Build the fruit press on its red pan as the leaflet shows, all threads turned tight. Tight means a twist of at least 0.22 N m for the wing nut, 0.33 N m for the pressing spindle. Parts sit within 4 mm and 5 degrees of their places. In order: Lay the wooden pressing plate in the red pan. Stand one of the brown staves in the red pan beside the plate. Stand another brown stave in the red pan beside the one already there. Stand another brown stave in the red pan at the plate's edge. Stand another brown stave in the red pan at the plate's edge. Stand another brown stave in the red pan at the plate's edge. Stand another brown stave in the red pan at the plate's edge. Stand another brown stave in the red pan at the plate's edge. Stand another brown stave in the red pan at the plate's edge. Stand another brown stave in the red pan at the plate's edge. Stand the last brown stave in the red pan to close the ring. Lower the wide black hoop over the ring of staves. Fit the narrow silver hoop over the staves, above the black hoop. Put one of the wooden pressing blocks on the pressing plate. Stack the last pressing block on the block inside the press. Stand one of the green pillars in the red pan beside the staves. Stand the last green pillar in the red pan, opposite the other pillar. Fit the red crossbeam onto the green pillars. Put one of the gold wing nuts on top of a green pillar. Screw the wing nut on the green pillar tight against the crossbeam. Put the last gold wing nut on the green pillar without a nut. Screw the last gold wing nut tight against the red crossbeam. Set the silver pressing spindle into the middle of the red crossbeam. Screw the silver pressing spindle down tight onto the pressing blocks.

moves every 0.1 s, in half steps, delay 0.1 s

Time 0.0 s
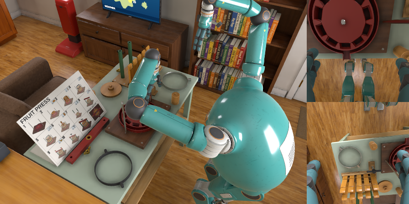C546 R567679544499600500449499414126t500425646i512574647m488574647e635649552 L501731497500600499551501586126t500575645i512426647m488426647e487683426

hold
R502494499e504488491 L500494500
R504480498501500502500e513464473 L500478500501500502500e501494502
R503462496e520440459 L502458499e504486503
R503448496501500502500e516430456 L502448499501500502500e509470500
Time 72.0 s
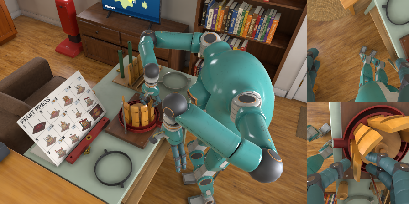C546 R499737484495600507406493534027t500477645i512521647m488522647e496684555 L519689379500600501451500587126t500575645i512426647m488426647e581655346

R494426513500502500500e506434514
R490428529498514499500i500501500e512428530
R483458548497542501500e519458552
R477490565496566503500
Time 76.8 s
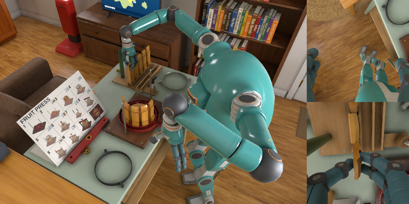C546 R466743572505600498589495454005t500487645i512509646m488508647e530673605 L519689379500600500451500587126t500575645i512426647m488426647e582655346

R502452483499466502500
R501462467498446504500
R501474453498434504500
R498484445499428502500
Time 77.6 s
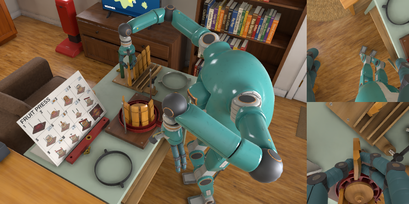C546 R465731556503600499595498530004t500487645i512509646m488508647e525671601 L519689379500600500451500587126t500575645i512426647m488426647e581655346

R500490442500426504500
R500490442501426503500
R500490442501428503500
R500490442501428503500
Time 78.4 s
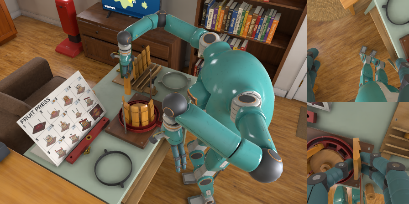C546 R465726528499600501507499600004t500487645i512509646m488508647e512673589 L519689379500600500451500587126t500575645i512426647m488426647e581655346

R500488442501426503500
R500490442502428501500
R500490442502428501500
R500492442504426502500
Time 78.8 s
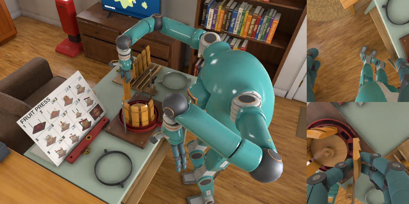C546 R465724515498600502454498589004t500487645i512509646m488508647e506673580 L519689379500600500451500587126t500575645i512426647m488426647e581655346

R500494442504428502500
R500500451504436502500
R500512469502450501500
R500518487500470500500
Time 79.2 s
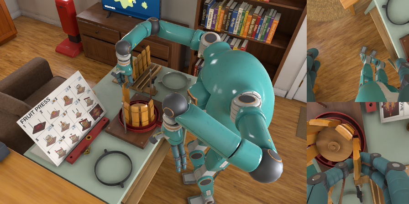C546 R465724504495600503416495554004t500487645i512509646m488508647e501674570 L519689379500600500451500587126t500575645i512426647m488426647e581655346

R501512498500486500500
R500504500
hold
R500500500
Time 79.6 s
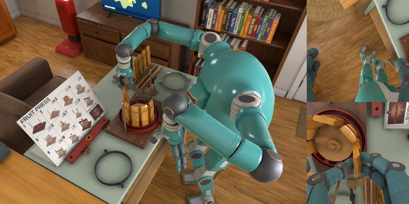C546 R465726503495600502411495546004t500487645i512509646m488508647e500675569 L519689379500600500451500587126t500575645i512426647m488426647e581655346

R501500503500500500500
R499506506502496501500
R498512508502492501500
R500520504
R499524502
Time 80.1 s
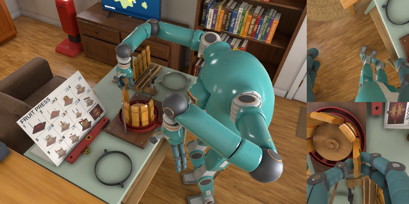C546 R465727504495600503410494543004t500487645i512509646m488508647e501676570 L519689379500600501451500587126t500575645i512426647m488426647e581655346

R500526500
R500524500
R501524498
R500526500
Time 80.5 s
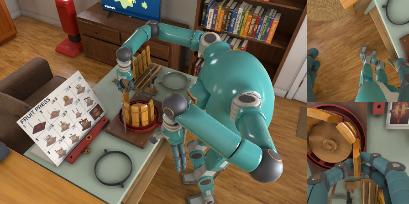C546 R465733504495600503410494543004t500487645i512509646m488508647e501678570 L519689379500600501451500587126t500575645i512426647m488426647e581655346

R500526500
R500520500
R500512500
hold
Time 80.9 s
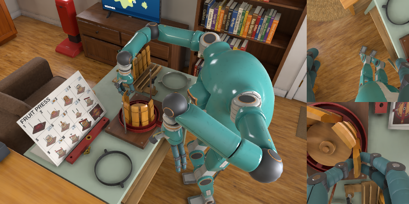C546 R465738504495600503410494543004t500487645i512510646m488508647e501681570 L519689379500600501451500587126t500575645i512426647m488426647e581655346

hold
hold
Rt500517492i500487494m500486493
R502508501502500501500t500503499i500498499m500497499
Rt500499500i500501500m500501500
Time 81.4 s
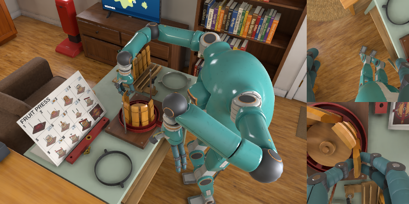C546 R465738504495600503410494542005t500487645i512510646m488508647e501681570 L519689379500600501451500587126t500575645i512426647m488426647e581655346

Rt500498500i500502500m500502500
R499506502t500497500i500503500m500503500
Rt500494500i500507500m500508500
Rt500492500i500508500m500510500
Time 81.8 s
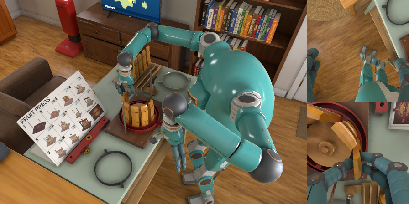C546 R465739504494600504410493542010t500484645i512512646m488511647e501681570 L519689379500600501451500587126t500575645i512426647m488426647e581655346

R500496500t500498500i500503500m500505500
R500480500t500494500i500508500m500509500
R499458502500502500500t500496500
R505448513498512499500
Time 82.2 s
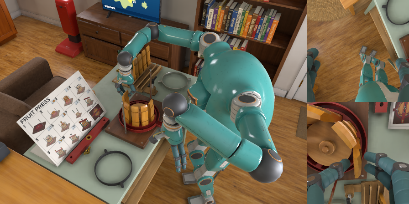C546 R465738504494600504410493542023t500479645i512518646m488519647e501681570 L519689379500600500451500587126t500575645i512426647m488426647e581655346

R510452529498528499500m500502500e515468528
R517470546496550500500
R521490557496568500500
R522502564496576498500
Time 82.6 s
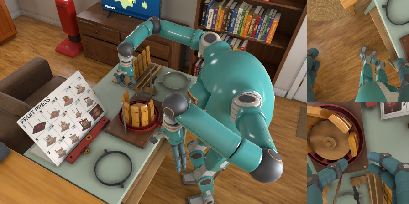C546 R467727510495600503421494561033t500474645i512525647m488525647e504675576 L519689379500600501451500587126t500575645i512426647m488426647e582655346

R520502563496576498500
R523502562496578498500
R523502562496578498500
R520502563496578498500
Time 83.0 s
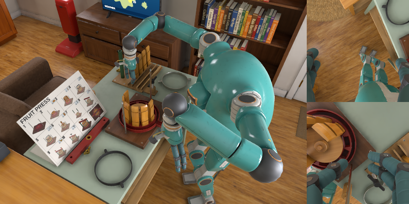C546 R472728524497600502467497594033t500474645i512525647m488525647e512674588 L519689379500600501451500587126t500575645i512426647m488426647e582655346

R518504564497578496500
R512504566497578496500
R510502565499578497500
R508502566499578497500e544480533
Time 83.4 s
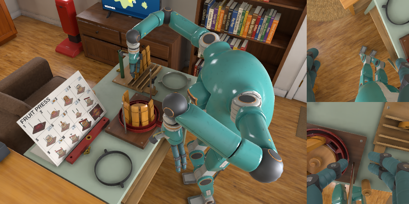C546 R476729538499600500526500597033t500474645i512525647m488525647e522672598 L519689379500600501451500587126t500575645i512426647m488426647e582655346

R503502566499578497500
R499502566499576497500
R496504567499578497500
R494504566500578496500
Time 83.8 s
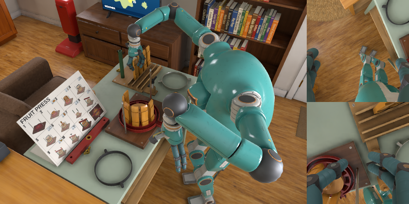C546 R477729553501600499575500566033t500474645i512525647m488525647e531668605 L519689379500600501451500587126t500575645i512426647m488426647e582655346

R492502567500578496500
R490504566502576496500
R488504565502578496500
R491506564502578496500
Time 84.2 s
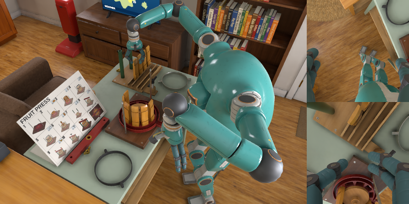C546 R475730567503600498599497513033t500474645i512525647m488525647e537667609 L519689379500600501451500587126t500575645i512426647m488426647e582655346

R491508564502574496500
R491512556502558496500
R492518543501536498500
R497514525502518501500
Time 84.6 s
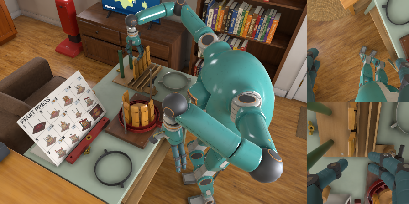C546 R473732581505600497592495460033t500474645i512525647m488525647e540666610 L519689379500600501451500587126t500575645i512426647m488426647e582655346

hold
R500500500
hold
R500502500t500502500i500498500m500497500
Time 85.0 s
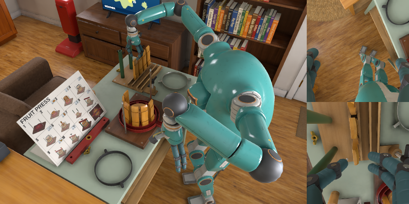C546 R472733584504600498588495453033t500474645i512525647m488525647e541667610 L519689379500600501451500587126t500575645i512426647m488426647e581655346

R498510499t500505500i500495500m500494500
R498522499498498499500
R498532499t500505500i500495500m500494500
R498536499t500505500i500495500m500494500
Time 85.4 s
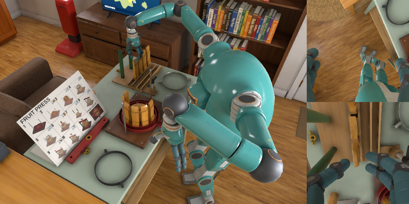C546 R472737584504600497589495454024t500479645i512521647m488520647e540667610 L519689379500600501451500587126t500575645i512426647m488426647e581655346

R498536499t500505500i500495500m500494500
R499532502t500505500i500495500m500494500
R499520502502500501500t500504500i500495500m500494500
Rt500504500i500495500m500494500
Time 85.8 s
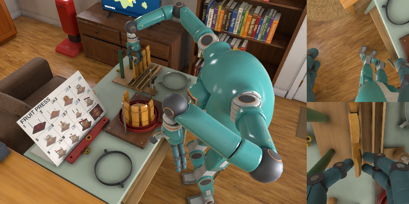C546 R472744584505600497589495454012t500485645i512515647m488513647e539670610 L519689379500600501451500587126t500575645i512426647m488426647e581655346

Rt500505500i500495500m500494499
Rt500499500i500495500m500499499
Rt500504498i500497499m500495498
Rt500515493i500490495m500487494
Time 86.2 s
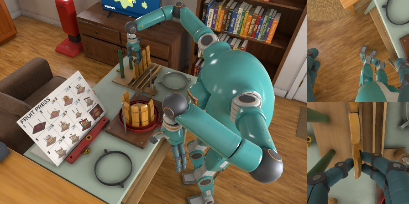C546 R472744584504600498589495454008t500485646i512511647m488511647e539670610 L519689379500600501451500587126t500575645i512426647m488426647e581655346

Rt500525487i500484492m500480491
Rt500528484i500480490m500478489
Rm500478489
R500482500t500526485
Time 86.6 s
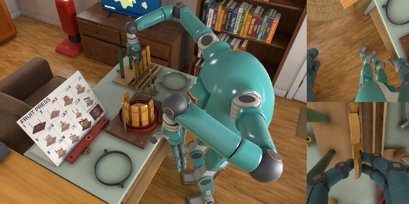C546 R472744584504600497589495454005t500488645i512510646m488509647e539670610 L519689379500600501451500587126t500575645i512426647m488426647e581655346

R501458498i500480490e504478497
R501436485500494500500e502478496
R501424467500488500500e500480496
R504444433501482498500
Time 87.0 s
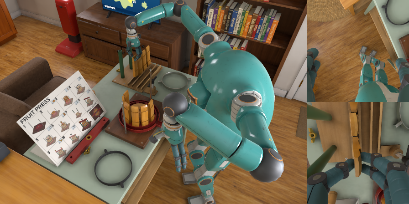C546 R472734582504600498590495457004t500488645i512510646m488509647e540667610 L519689379500600500451500587126t500575645i512426647m488426647e582655346

R502462401500480500500
R504486384500480500500
R503490381500480500500
R503492381498480499500
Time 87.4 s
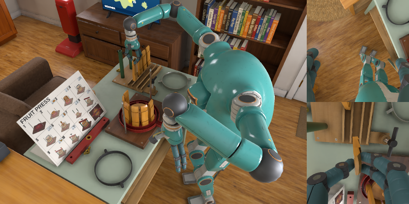C546 R473727560504600499595496470004t500488644i512510646m488509647e533667606 L519689379500600500451500587126t500575645i512426647m488426647e582655346

R503492381498480499500
R505494380500480500500
R509494382500480500500
R521492384498480499500e443502439
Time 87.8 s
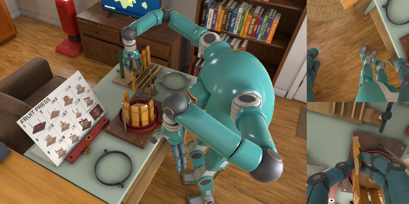C546 R474725534505600499599495485004t500488644i512510646m488509647e519670596 L519689379500600500451500587126t500575645i512426647m488426647e582655346

R538492391498480499500e453496441
R558494399500480500500
R574492412500480500500
R586496424498480499500
